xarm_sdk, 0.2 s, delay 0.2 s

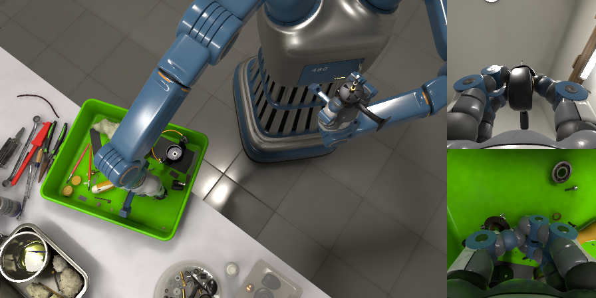R 478 -572 19, 2 5 -100, -45 -89 -6, 0, tips 0 -7 107, 16 6 111, -16 6 111. L 429 -135 312, 5 -20 98, 49 -85 -20, 22, tips 0 23 115, 15 -22 117, -15 -22 117. Camera 687 -402 901, -31 4 -95, 14 99 0
right.set_servo_cartesian([478.4, -572.4, 18.6, -176.8, 0.2, -26.7])
right.set_gripper_position(0)
right.move_thumb(0.0, -7.1, 107.4)
right.move_index(15.8, 5.8, 110.7)
right.move_middle(-15.8, 5.7, 110.7)
left.set_servo_cartesian([428.6, -134.8, 312.2, -11.3, 3.1, -150.8])
left.set_gripper_position(167)
left.move_thumb(0.0, 23.0, 115.2)
left.move_index(15.2, -21.8, 116.7)
left.move_middle(-15.2, -22.3, 116.8)

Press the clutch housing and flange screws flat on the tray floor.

right.set_servo_cartesian([478.6, -571.9, 27.9, -176.8, 0.3, -27.0])
right.move_thumb(0.0, -13.6, 108.4)
right.move_index(14.8, 11.7, 111.2)
right.move_middle(-14.8, 12.7, 111.2)
left.set_servo_cartesian([428.4, -134.8, 312.7, -11.3, 3.2, -150.8])
left.set_gripper_position(54)
left.move_thumb(0.0, 7.9, 107.2)
left.move_index(8.2, -8.0, 108.9)
left.move_middle(-8.1, -10.3, 110.8)
